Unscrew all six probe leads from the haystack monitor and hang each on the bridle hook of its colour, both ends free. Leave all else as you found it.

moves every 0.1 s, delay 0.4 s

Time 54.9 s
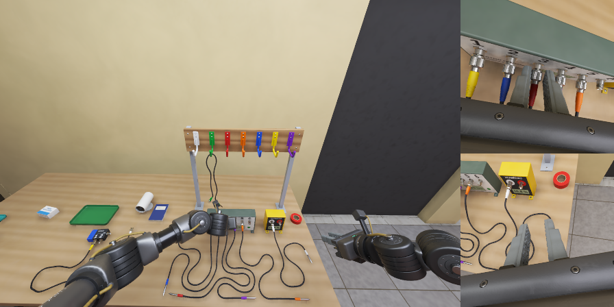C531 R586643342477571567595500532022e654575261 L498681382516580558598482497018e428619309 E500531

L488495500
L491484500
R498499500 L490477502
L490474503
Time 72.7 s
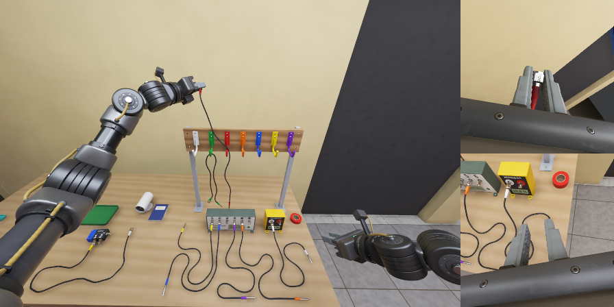C531 R586642342477571567595500532022e654575261 L474532431555500583571447453014e413568328 E500531

L494510441497496495500
L495515443496496495500
L496520445495496494500
L497525447495496493500
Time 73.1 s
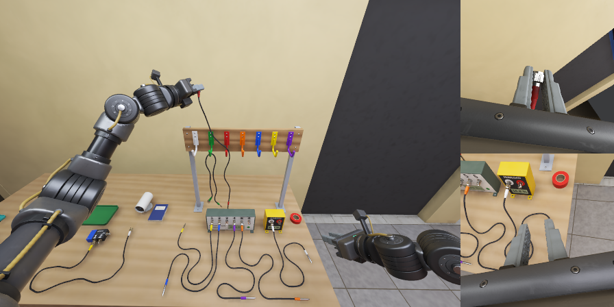C531 R586643342477571567595500532022e654575261 L473533421552500585570444457014e408574325 E500531

L497528449495496493500
L496532451494496492500
L496536453493496491500e489522485
L497542459493497491500e491527482
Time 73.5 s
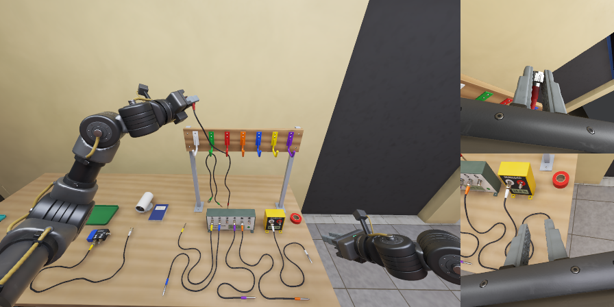C531 R586642342477571567595500532022e654575261 L470539399547501588568436464014e400586320 E500531

L499547464493498491500e493534477
L500552470492499490500e497546470
L500555474492500490500
L501557477492501490500
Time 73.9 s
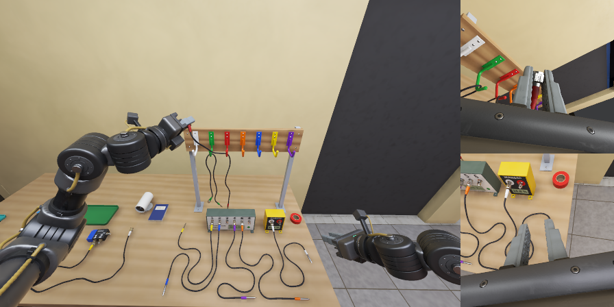C531 R586642342477571567595500532022e654575261 L469552380542502591562426473014e395595314 E500531

L501557481493501490500
L501558486492501489500
L500559492492500489500
L502558501491499490500
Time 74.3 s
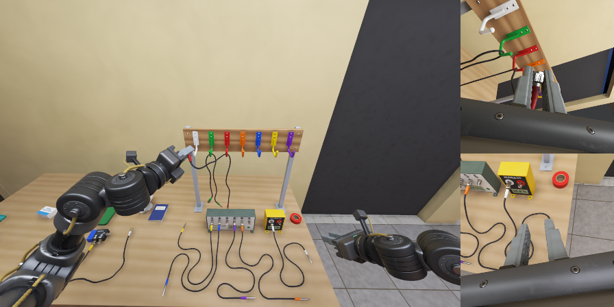C531 R586643342477571567595500532022e654575261 L469572368542507591552417482014e393612303 E500531

L504559509490498490500
L507557516490498490500
L509556520491498490500
L511554524491498490500
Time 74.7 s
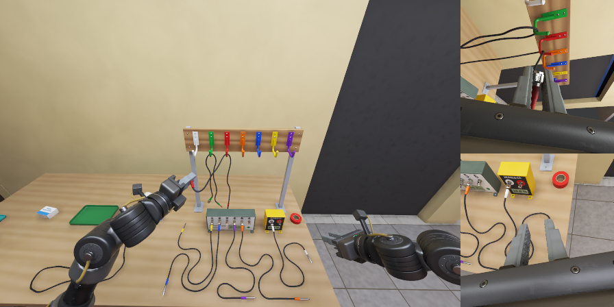C531 R586643342477571567595500532022e654575261 L469595364544511589540409491014e403638279 E500531

L512551526491498490500e526506496
L512548527490499490500e524502504
L513546528490499490500e522500509
L513540528491499491500
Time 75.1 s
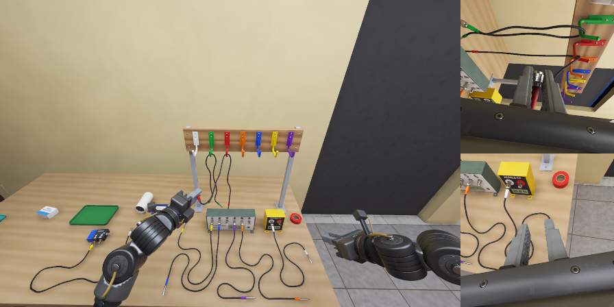C531 R586643342477571567595500532022e654575261 L472617370544516588527404504014e416648265 E500531

L514537529491498492500
L515534531491498493500
L516532533491498494500
L516530534492498494500
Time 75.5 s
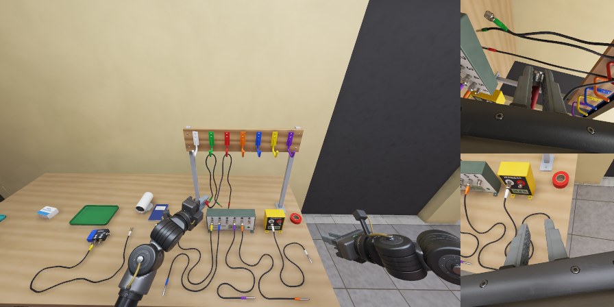C531 R586642342477571567595500532022e654575261 L477636381545522587514402517014e426649265 E500531

L515526532492499494500
L510516522494499496500
L504505510
hold
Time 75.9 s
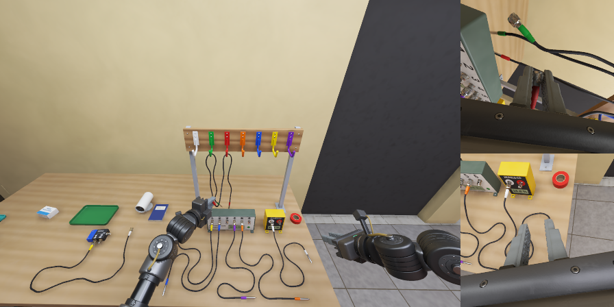C531 R586642342477571567595500532022e654575261 L483650393545528585504404529014e433647273 E500531

hold
hold
hold
hold
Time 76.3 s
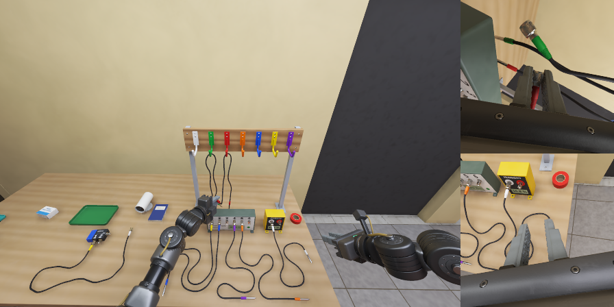C531 R586643342477571567595500532022e654575261 L486656400545531584499406535014e438643280 E500531

L500500502
hold
hold
hold
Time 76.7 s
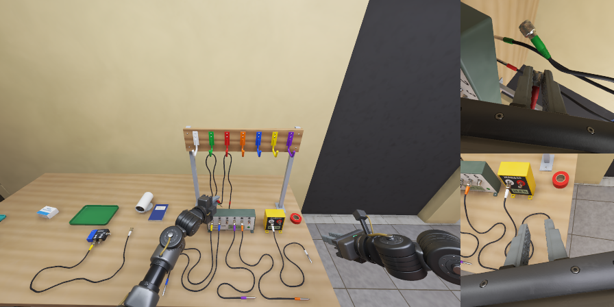C531 R586642342477571567595500532022e654575261 L486656400545531584499406535014e437643281 E500531

L500499500500500500540
L500499500500500500540
L500500500500500500540
L500500500500500500540
L500500500500500500540
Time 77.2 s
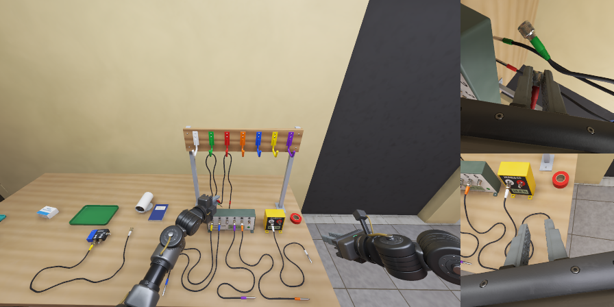C531 R586642342477571567595500532022e654575261 L486656401545531584499406535014e438643281 E500531

L500499500500500500531
hold
hold
L492497492501502503500
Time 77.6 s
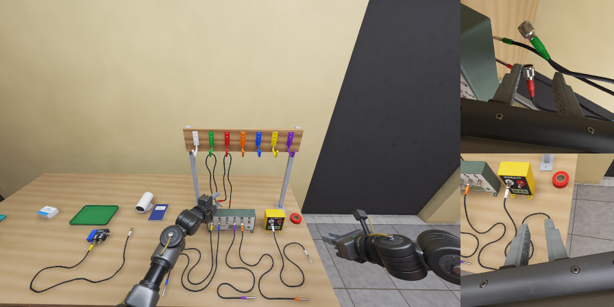C531 R586642342477571567595500532022e654575261 L486656401545531584499406535051e438643281 E500531

L477492479502505509500
L470490471503508515500e465508482
L476489471504510518500
L487492474503511519500
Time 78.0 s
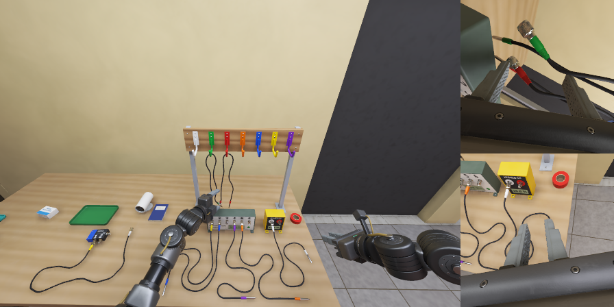C531 R586642342477571567595500532022e654575261 L486656401545531584499406535075e438642281 E500531

L493494476503510519500
L491496478504510518500
L485496479505510518500
L479496480505511518500
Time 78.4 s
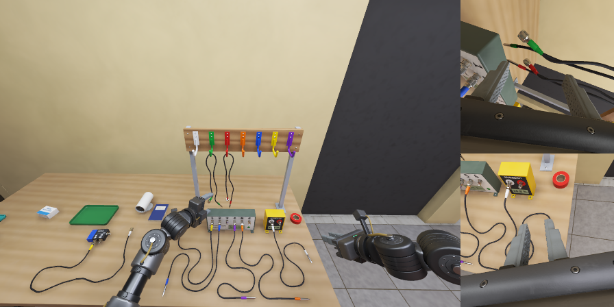C531 R586642342477571567595500532022e654575261 L477652391547537580521407530075e427645276 E500531

L476496479504511518500
L475496479504510518500
L474496479504510518500
R490504504499501501500 L474497478504510518500e468489495
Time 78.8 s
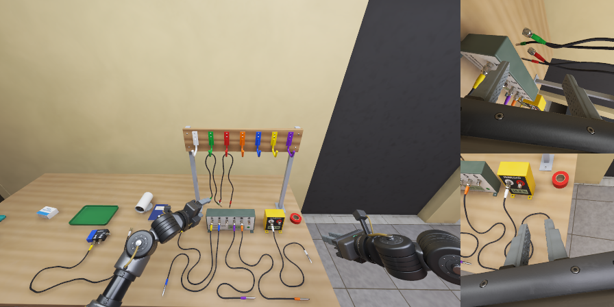C531 R586643342477571567595500532022e654575261 L472650382547544576547414520075e415644274 E500531

R472509510498503503500 L471497478504510518500
R456514517497505504500 L469498477503510519500
R450516519496506504500 L466499478503510518500
R449516520496507505500 L465498477503510518500
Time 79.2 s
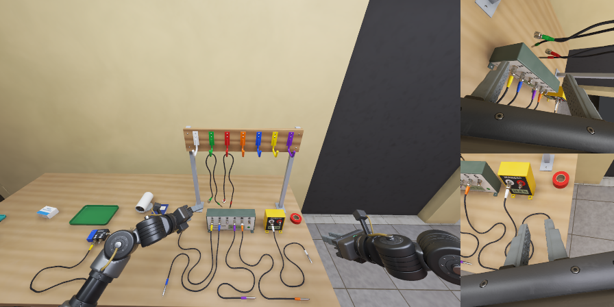C531 R586643342477571567595500532022e654575261 L462649374546551573569428508075e402641273 E500531

R450516518496506505500 L464498475503510519500
R451515517497506505500e461518545 L463498475503509519500
R452515517497506505500 L462499475503509519500
R451516518496506505500 L459499475503509518500
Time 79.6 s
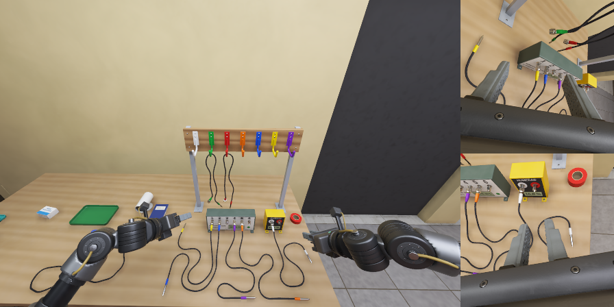C531 R570648348478572565596507526022e646583276 L450648364541558570585447494075e388635270 E500531

R450517518496506504500 L456499474502509518500
R450516518496506504500 L454500474502509518500e468474474
R450515518496506505500 L452500474502509519500
R451515518496506505500 L462500479502507515500
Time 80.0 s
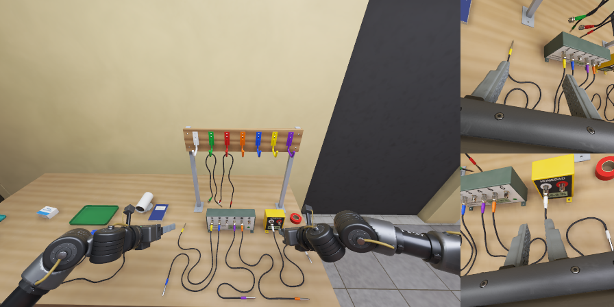C531 R550654356478574564597515517022e631591294 L435647355534565568594471481075e374627265 E500531

R452515517497506505500 L480500489501504508500
R451516518497506505500
R452516518497506505500
R462513515497504504500 L501500501500500500500
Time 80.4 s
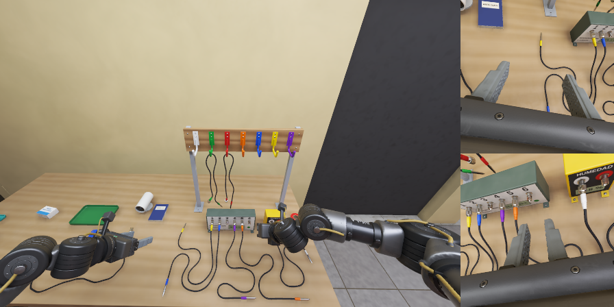C531 R531661363478576561597522508022e613598306 L417647345525570567595496469075e361616255 E500531

R478507507
hold
hold
hold
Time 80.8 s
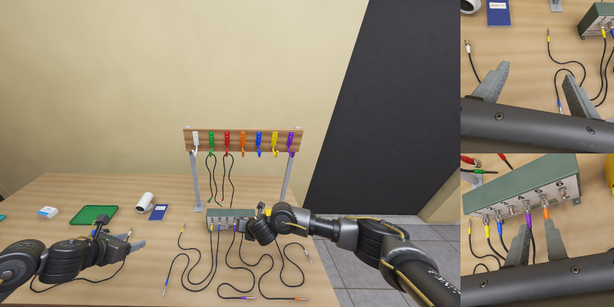C531 R512667370478577560596528499022e593604313 L414647343524571567594500467075e357613251 E500531

hold
hold
L499501499
hold
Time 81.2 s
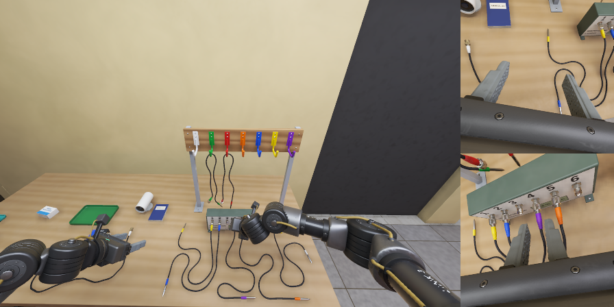C531 R509668372478577559596529498022e588605314 L414647343524570567594500466075e357613251 E500531

R501499500
L500500500
hold
hold
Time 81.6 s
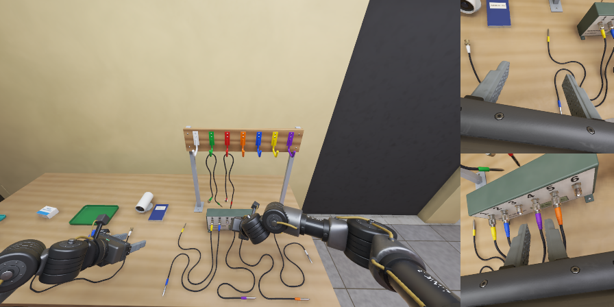C531 R509668371478577559596529498022e588605314 L414648343524571567594500467075e357613251 E500531

hold
hold
hold
hold
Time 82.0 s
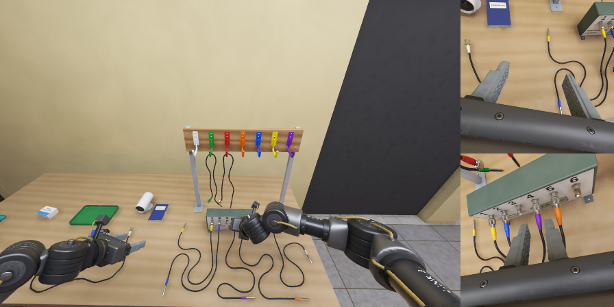C531 R509668372477577559596529498022e588605314 L414648343524571567594500466075e357613251 E500531

hold
hold
hold
hold
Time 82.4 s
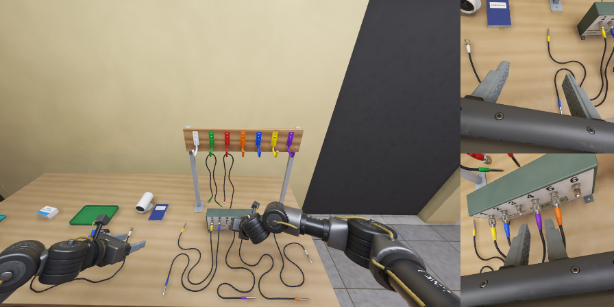C531 R509668372477577559596529498022e588605314 L414648343524570567594500467075e357613251 E500531

hold
hold
hold
hold
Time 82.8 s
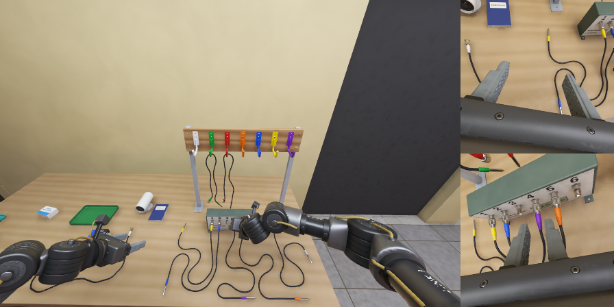C531 R509668372478577559596529498022e588605314 L414648343524570567594500467075e357613251 E500531

hold
hold
hold
hold
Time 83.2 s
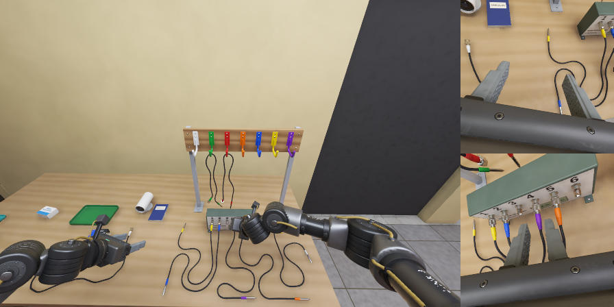C531 R509668372478577559596529498022e588605314 L414648343524570567594500467075e357613251 E500531

hold
hold
hold
hold
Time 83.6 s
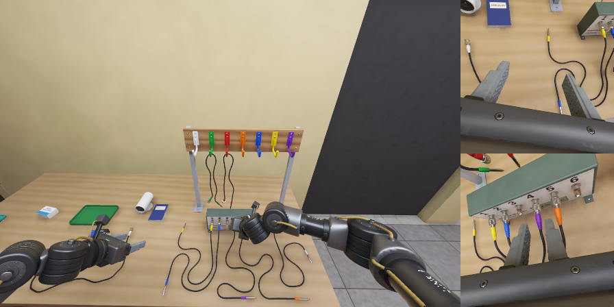C531 R509668372478577559596529498022e588605314 L414648343524570567594500467075e357613251 E500531

hold
hold
hold
hold
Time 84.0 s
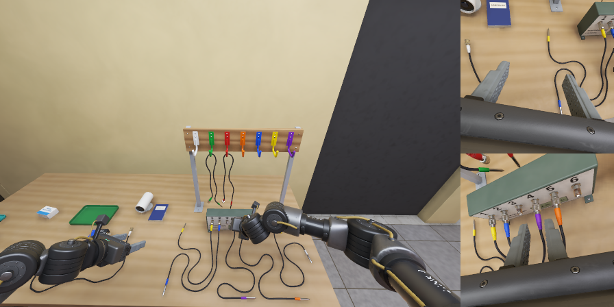C531 R509668372478577559596529498022e588605314 L414648343524570567594500467075e357613251 E500531

R497513510500501503500
R494526520500500505500
R493529522500500505500
R493521519
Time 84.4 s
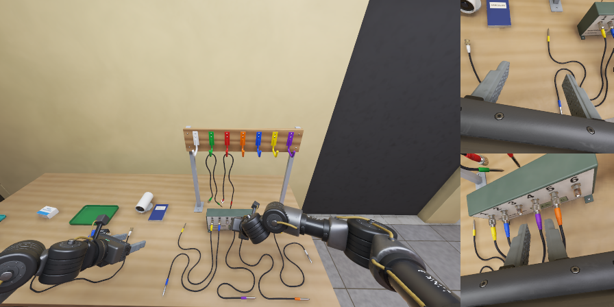C531 R509668372478577559596529498022e588605314 L414648343524570567594500467075e357613251 E500531

R494517515
R494516512
R496510507
hold
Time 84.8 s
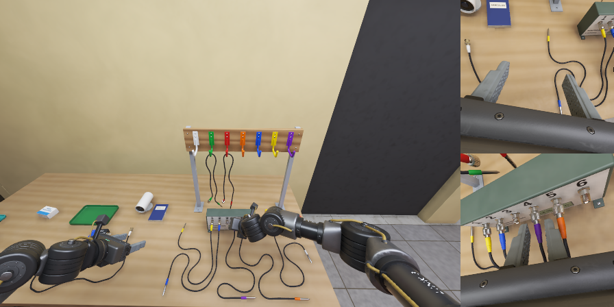C531 R507676378474576559594534498022e585608313 L414648343524571567594500467075e357613251 E500531

hold
R501500500500500500478
hold
hold
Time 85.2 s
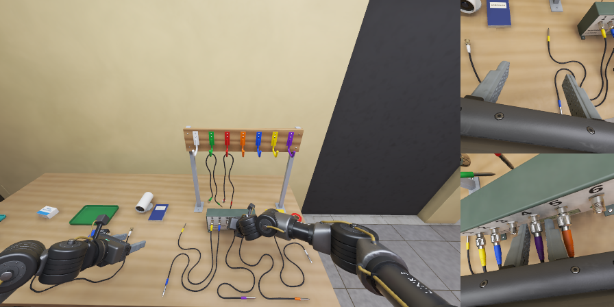C531 R505681382474576559594534498022e580609314 L414648343524571567594500467075e357613251 E500531

hold
hold
hold
hold
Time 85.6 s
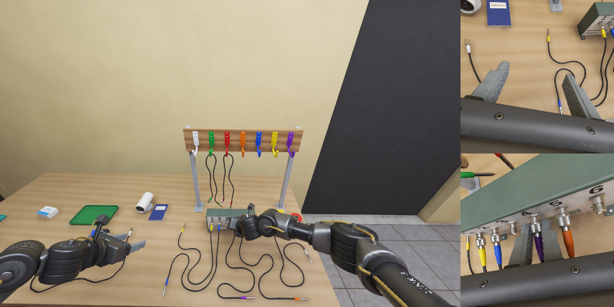C531 R505681382474576559594534498014e579609314 L414648343524570567594500467075e357613251 E500531

hold
hold
hold
hold
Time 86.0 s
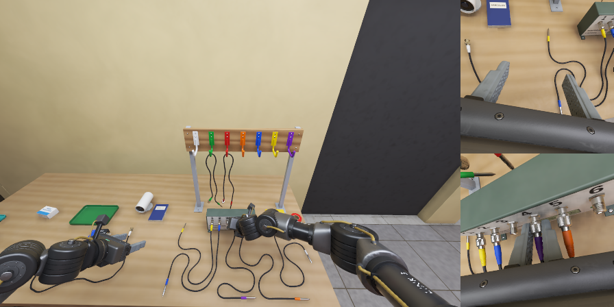C531 R505681382473576559594534498014e579609314 L414648343524570567594500467075e357613251 E500531

R500501500500500493500
R501501500500500486500
R501501500500500481500
R501501500500500481500
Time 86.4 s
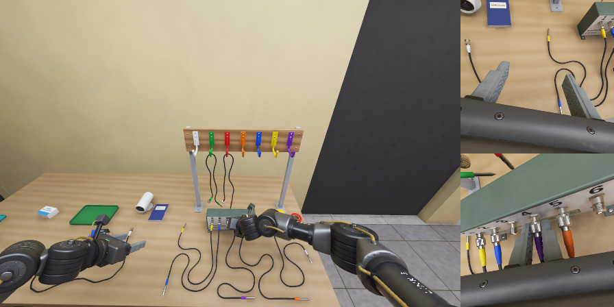C531 R505681382474576559594534498014e580609314 L414648343524570567594500467075e357613251 E500531

R501501500500500481500
R501500500500499483510
R500500500500499488504
hold
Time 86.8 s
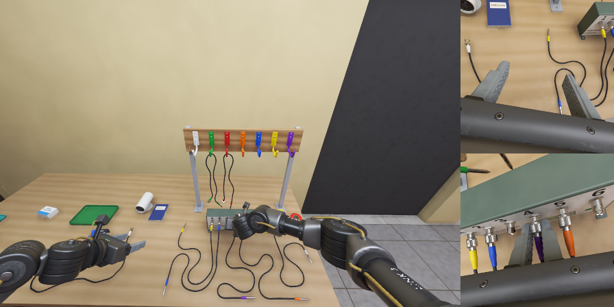C531 R505682382488580559599516498014e573608316 L414648343524570567594500467075e357613251 E500531

hold
hold
hold
R500499500500500501500
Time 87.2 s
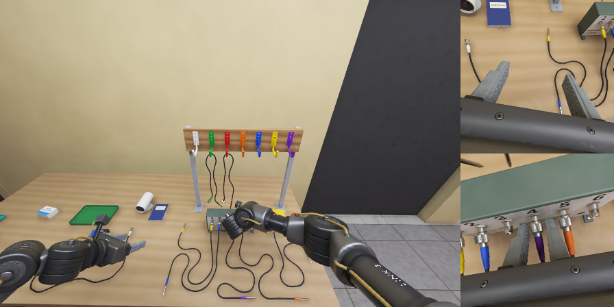C531 R505682382504581559600497498024e562606317 L414648343524571567594500467075e357613251 E500531

R500497500500500508500
R500494500500500515500
R504494500500500516500
R507496501500500512500
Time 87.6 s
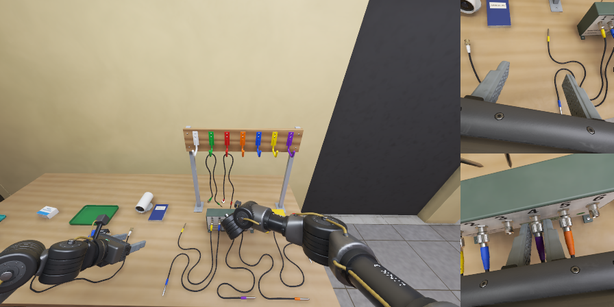C531 R505682382504581559600496498018e561606317 L414648343524570567594500467075e357613251 E500531

R505506501500500507500
R502515502
R501523501
R499525501
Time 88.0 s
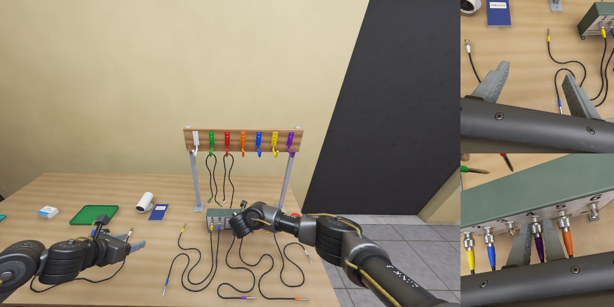C531 R506680382491580559599513498019e570606317 L414648343524570567594500466075e357613251 E500531

R495517500 L502500501
R491506500
R491491500
R496482500 L499500499
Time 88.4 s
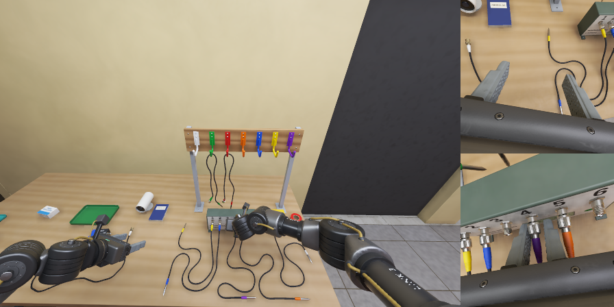C531 R506685383487579559598518499019e573608316 L414648343524570567594500467075e358613251 E500531

R500475501
R501473501
R505483500
R509495499
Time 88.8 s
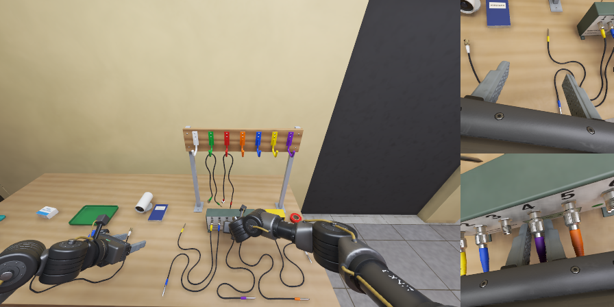C531 R503687382488580559599517498020e568609315 L414648343524571567594500467075e357613250 E500531

R508509499
R503518500
R500524500
R499524501
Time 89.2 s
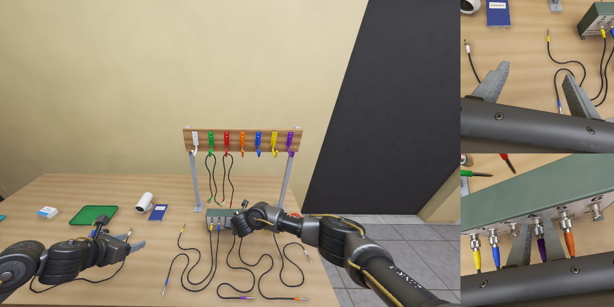C531 R505679383488580559599517498018e572607317 L414648343524571567594500467075e357613251 E500531

R495516500 L501500501
R491505500
R492491500
R497482500
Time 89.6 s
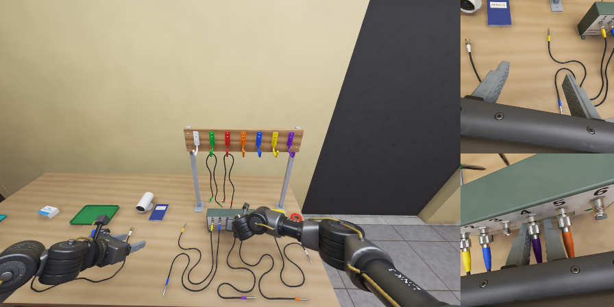C531 R505685383487580559598518498019e572608316 L414648343524570567594500467075e357613251 E500531

R500475501
R500474501
R505483501e511491504 L499500499
R509495500e512494502
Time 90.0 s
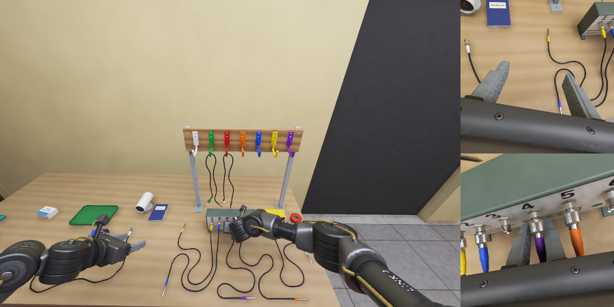C531 R503687382488580559599517498019e568609315 L414648343524571567594500467075e357613250 E500531

R508508500
R503518500
R501523500
R499524500
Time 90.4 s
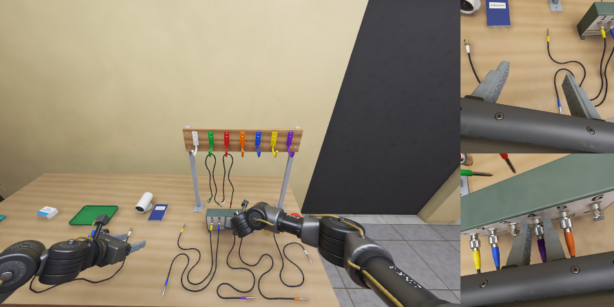C531 R505679383487580559599517498018e572607316 L414648343524571567594500467075e357613251 E500531

R495516500 L501500501
R491505500
R492491500
R496482500
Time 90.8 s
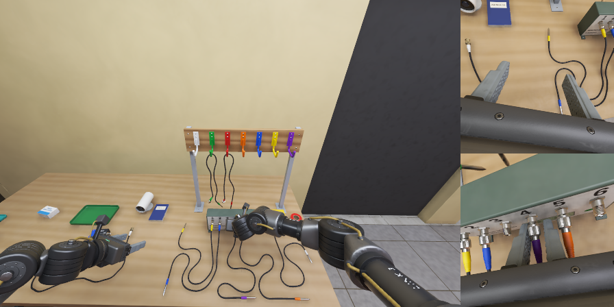C531 R506685383487579559598517498019e572608316 L414648343524570567594500467075e357613251 E500531

R499475501
R501474501 L499499499
R505483500
R510493499
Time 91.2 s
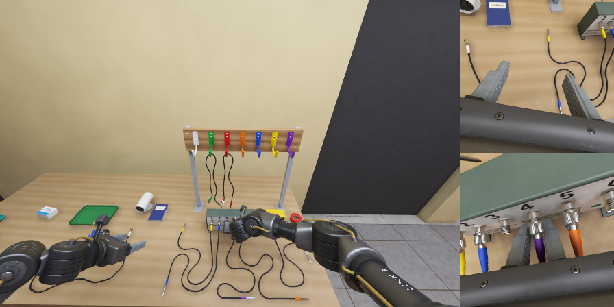C531 R503687382488580559599517498019e568609315 L414648343524571567594500467075e357613250 E500531

R509500499
hold
hold
R505501500 L502500500
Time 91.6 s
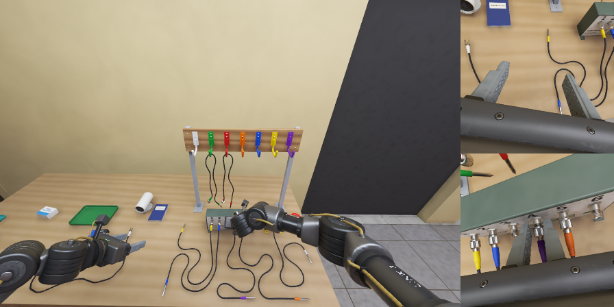C531 R505679383488580559599517498018e572606317 L414648343524570567594500467075e357613251 E500531

hold
R504506500
R503514500 L501499500
R501522500
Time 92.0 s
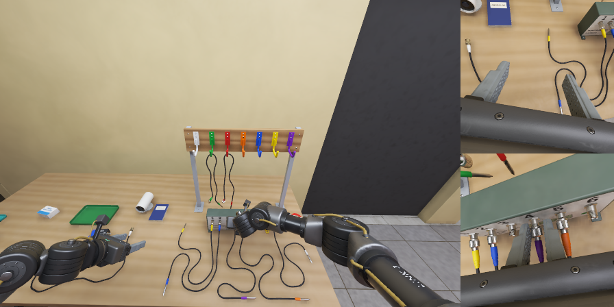C531 R507679383487580559598518498019e574606317 L414648343524570567594500467075e357613251 E500531

R501526501
R497521501 L500500500
R492511500 L500500500
R491498500
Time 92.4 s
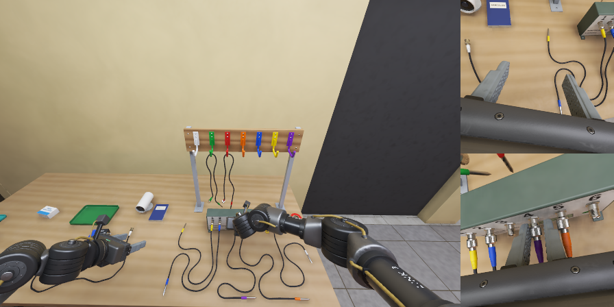C531 R506681383486579559598518499020e574607317 L414648343524570567594500467075e358613251 E500531

R494486499
R499478500
R500473501
R502479500 L499500499
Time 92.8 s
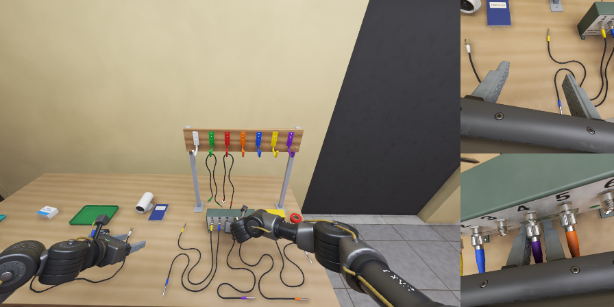C531 R503688383487580559599517498018e569609315 L414648343524571567594500467075e357613250 E500531

R507489500
R508501500
R506513500
R502521500
